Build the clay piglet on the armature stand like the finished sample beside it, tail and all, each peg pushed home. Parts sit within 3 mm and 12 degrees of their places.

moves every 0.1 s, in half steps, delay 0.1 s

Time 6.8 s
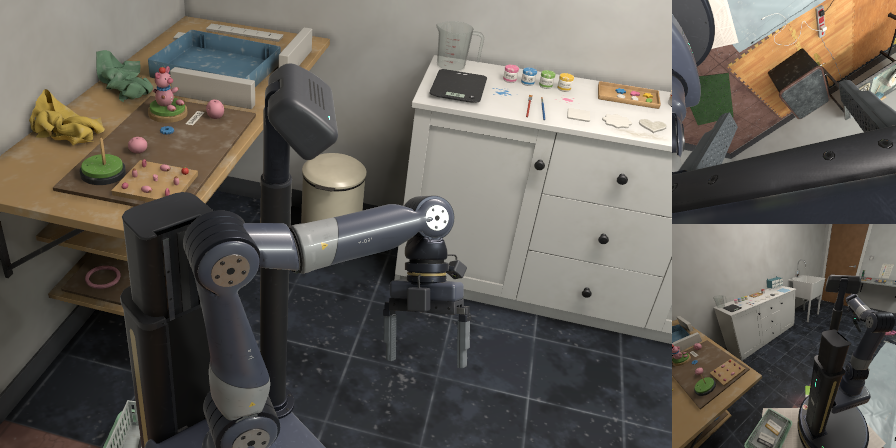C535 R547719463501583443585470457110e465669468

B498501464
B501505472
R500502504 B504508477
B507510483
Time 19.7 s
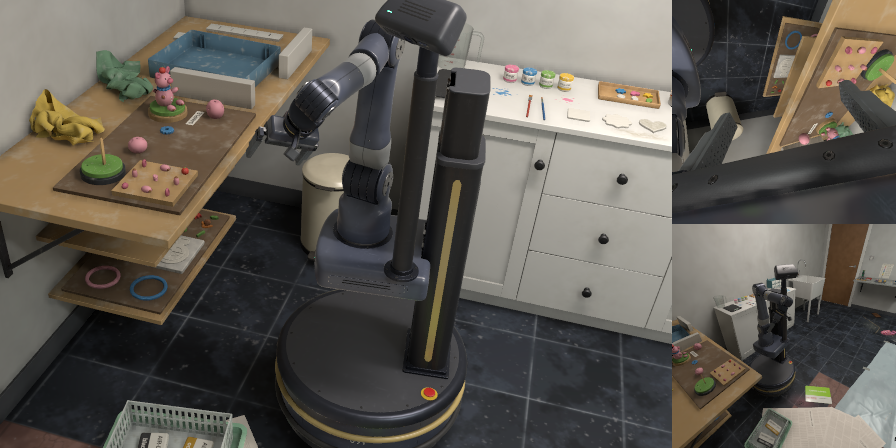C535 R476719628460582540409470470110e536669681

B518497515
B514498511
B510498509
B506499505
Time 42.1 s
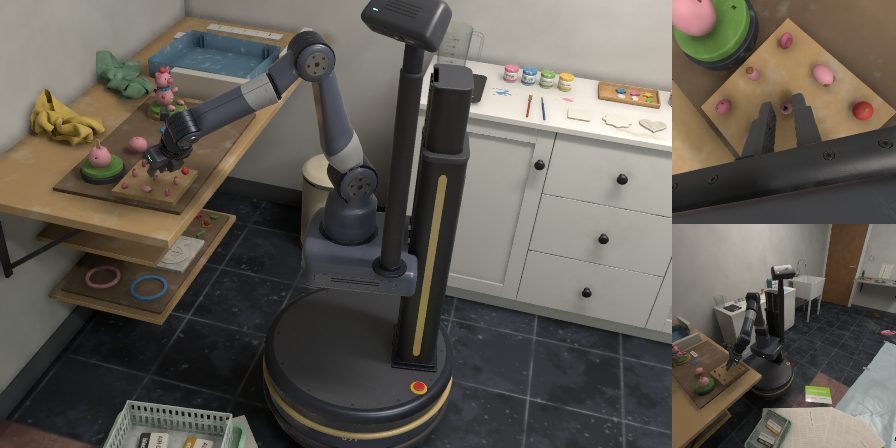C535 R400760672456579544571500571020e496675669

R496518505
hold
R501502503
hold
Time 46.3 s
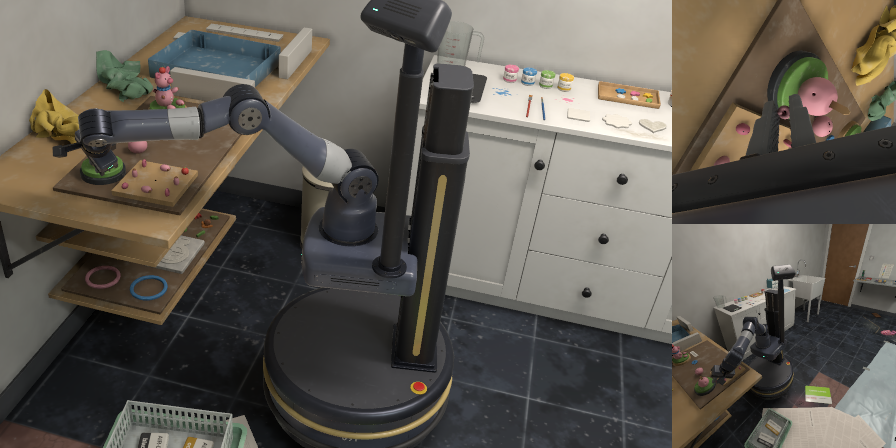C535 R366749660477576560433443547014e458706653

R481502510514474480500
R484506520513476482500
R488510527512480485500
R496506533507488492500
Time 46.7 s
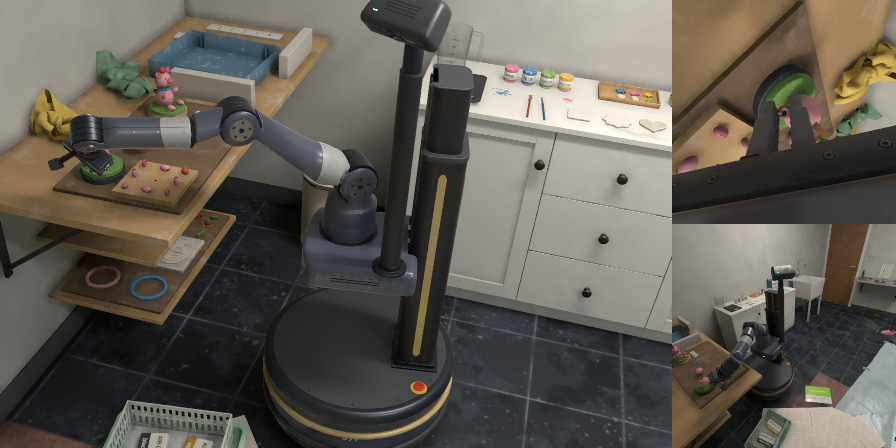C535 R361751663477574563418450528014e455710654

R501506530501496496500
R504502518
hold
hold
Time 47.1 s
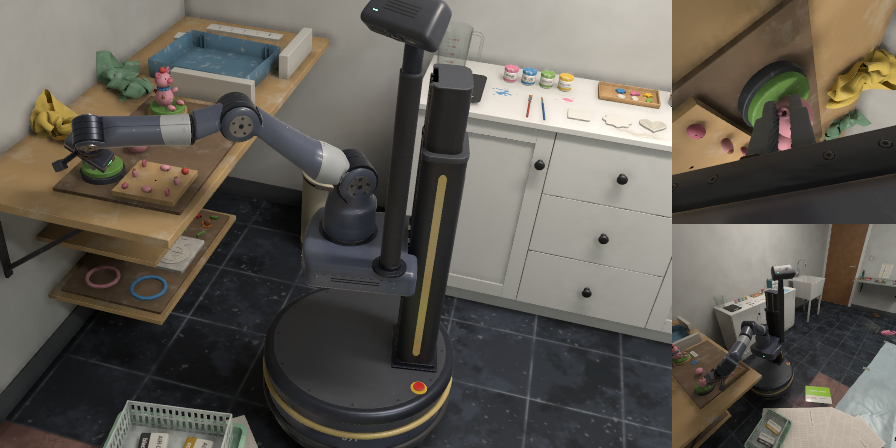C535 R361752668476573564415452524014e455709656

hold
R500498511500506500500
R501498520500510500500
R503500520497508501500
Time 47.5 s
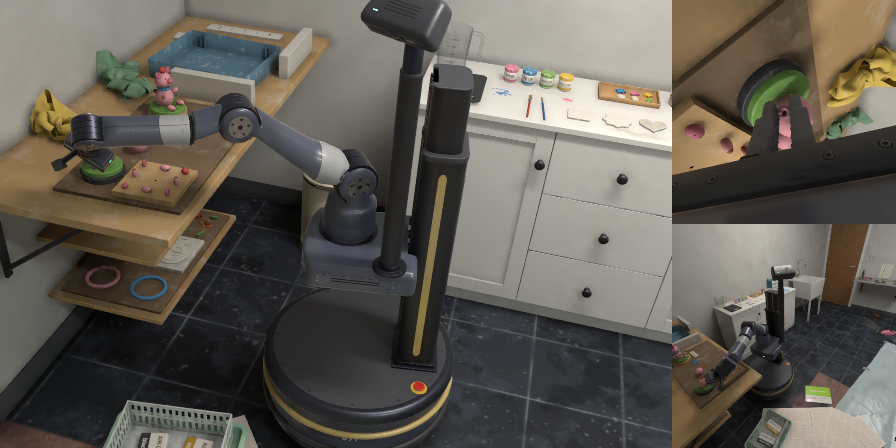C535 R361752670479573565416452527014e454710656

R504500517
R503500510500500500500
hold
hold
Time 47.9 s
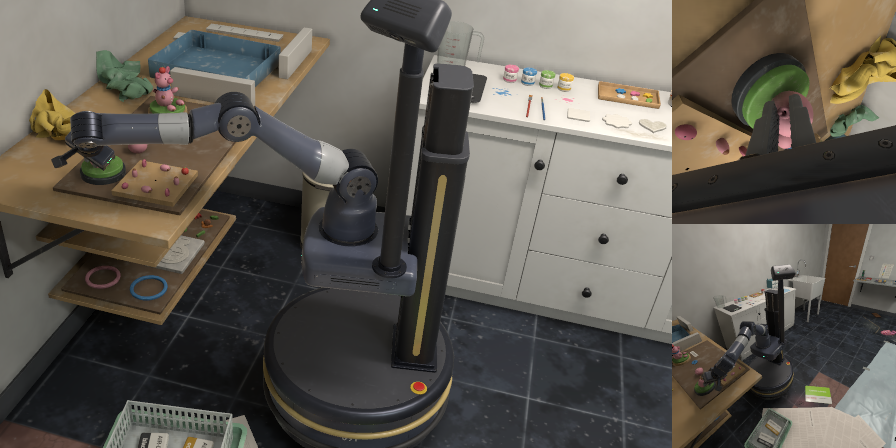C535 R361752672480574564417452528014e454710657

hold
R504500508500498500500
R505500510500496500500
R504500512
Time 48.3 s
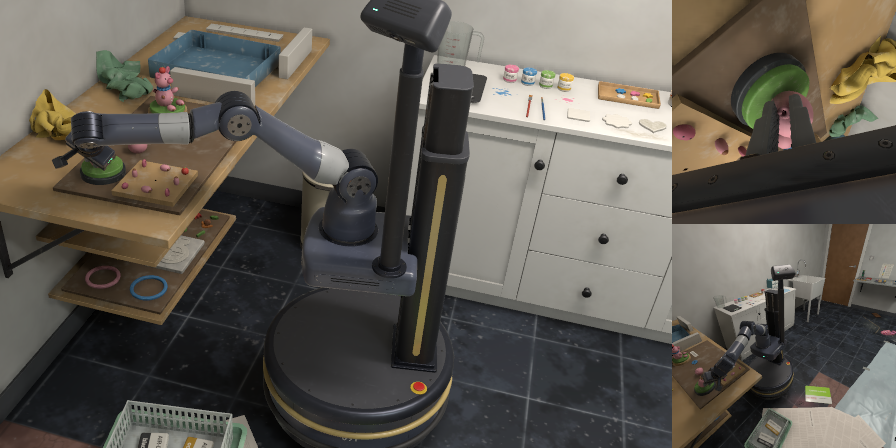C535 R361753673479574564416452527014e455708658

R503500510
hold
R501498503502500501510
R501498503502500501508
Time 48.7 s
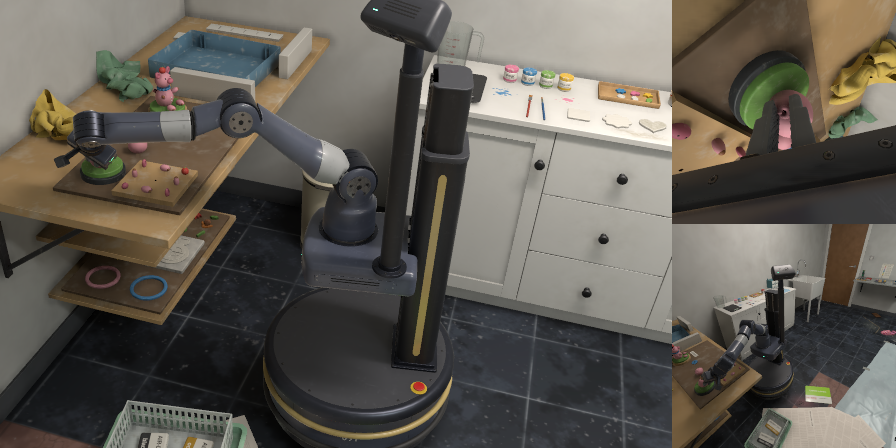C535 R361753674479573564416452527018e455708658

hold
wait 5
R503498503
hold
hold
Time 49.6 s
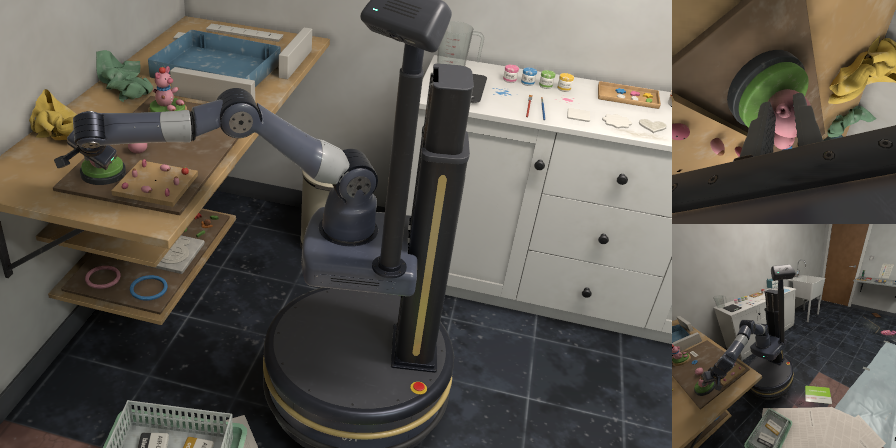C535 R362753674478573565416452526022e455707658

hold
R504490489
R504480478497500501539
R509470476496506505500
R515462484493512508500
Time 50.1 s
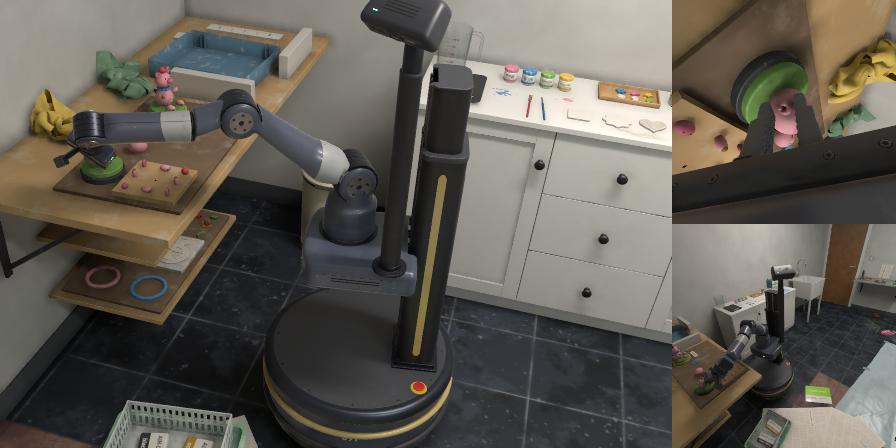C535 R362751671478573564416452527027e456708657

R520462503489518513500
R523466524485526516500
R525472537485530518500
R524474543484530520500
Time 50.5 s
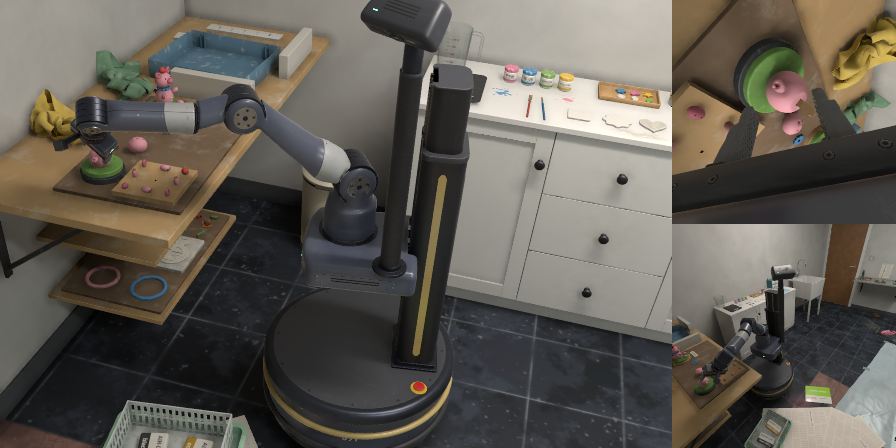C535 R366743672481577561428447544061e459702660

R527476548484528520500
R526480550485528518500
R526482550485528518500
R525486552484528520500
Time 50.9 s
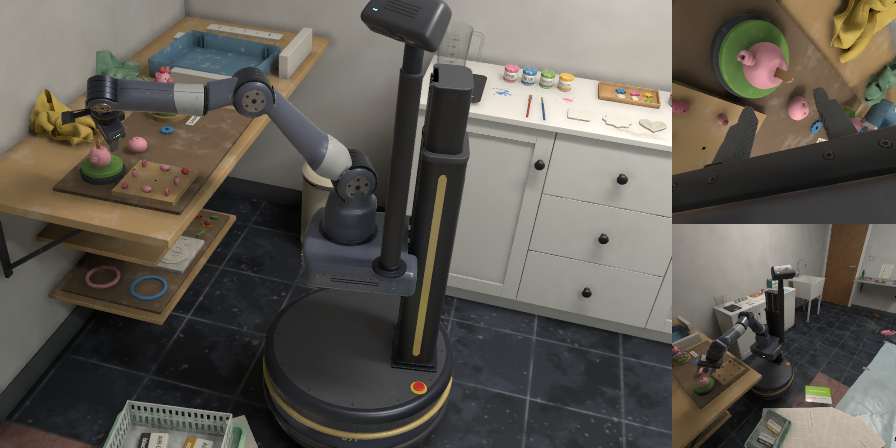C535 R371739683482581556448444565061e465694667

R527488553484530520500
R526490555484530520500
R526492555484528520500
R526494555485528518500
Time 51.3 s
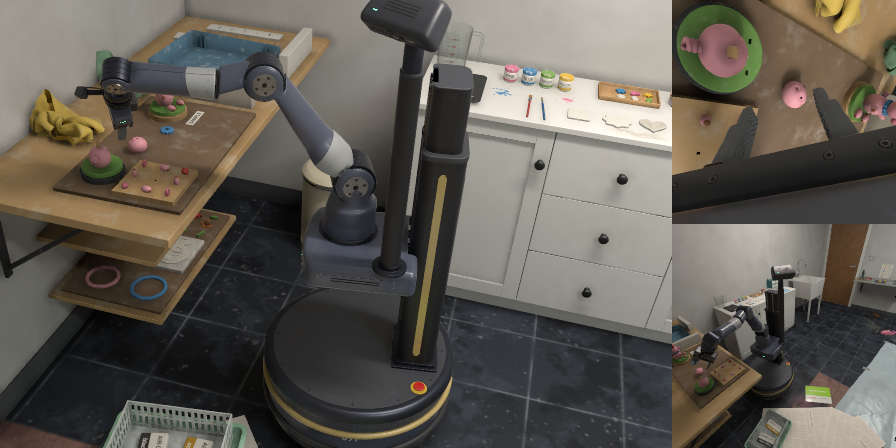C535 R377737694481585550473447580061e473687674

R526498555483528517500
R524500556482528519500
R526502557484528520500
R526504557485530518500
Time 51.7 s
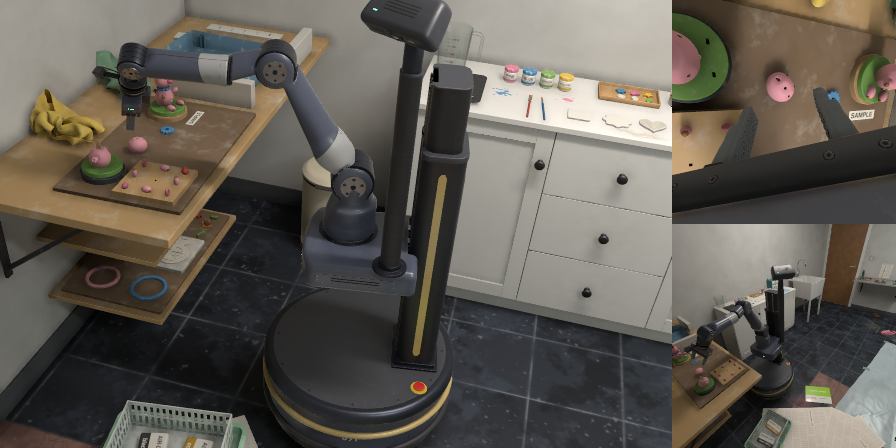C535 R382737706479588543498455589061e479682680

R526506557485530518500
R524508556484528520500
R524512556484528520500
R524516556485528518500
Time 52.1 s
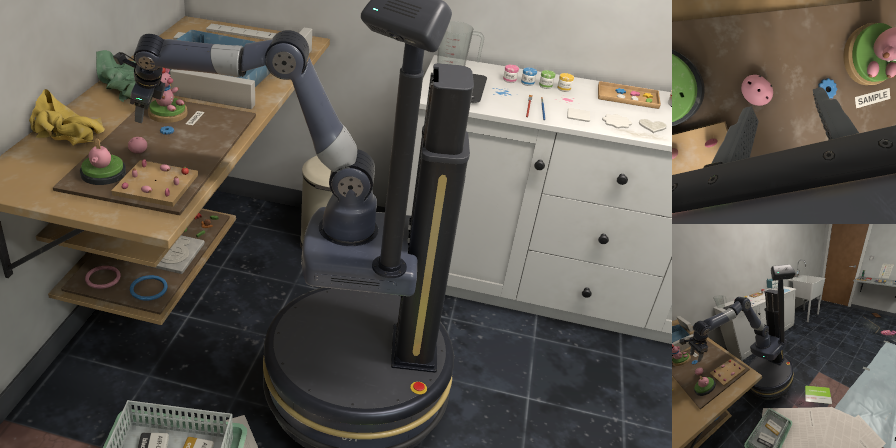C535 R387739718475589538524468592061e486679685

R524520556485528518500
R524522556484528520500
R522526555484530520500
R520532555487530518500
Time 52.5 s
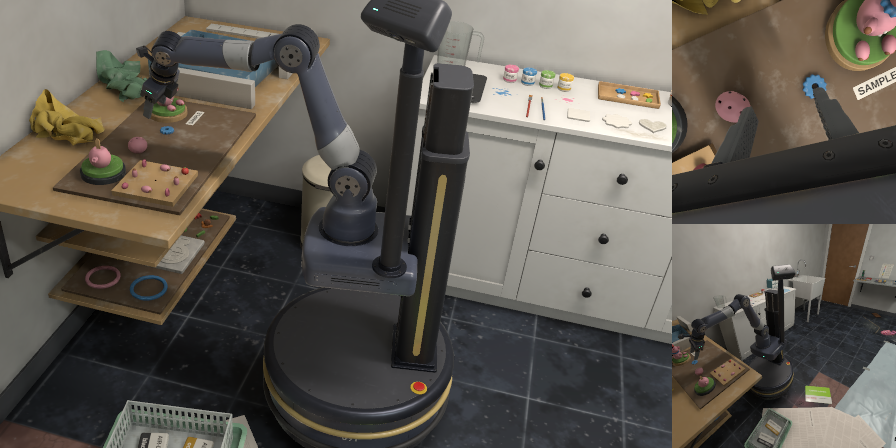C535 R392744731470589533547484587061e490677689

R517540551487526518500
R512546547487524517500
R506548534492514510500
R499544519497504503500
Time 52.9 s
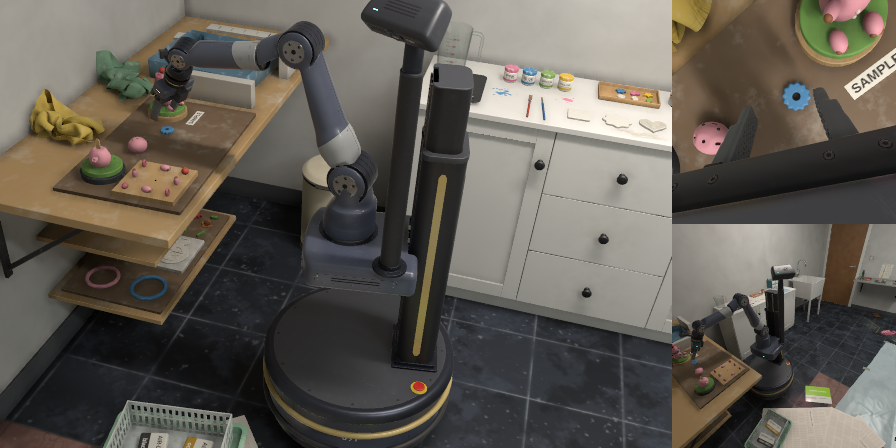C535 R395753741465588531564499577061e490678693

R500524506
R500508500
hold
hold
